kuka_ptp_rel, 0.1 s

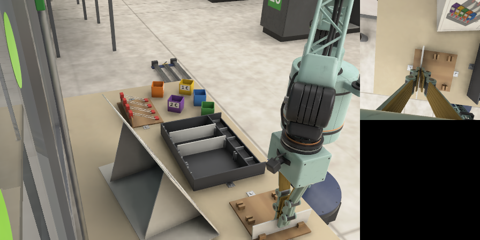R joints -46 51 79 0 50 46, 673 663 56, 0 0 -100, 0 -100 0, 3. Torso joints 122. Camera 1158 1164 754, -30 -79 -53, -94 35 1

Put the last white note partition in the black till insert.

PTP_REL {A1 0.25, A2 -0.84, A3 -0.18, A4 0.01, A5 1.08, A6 -0.26}
GRIP(0.0)
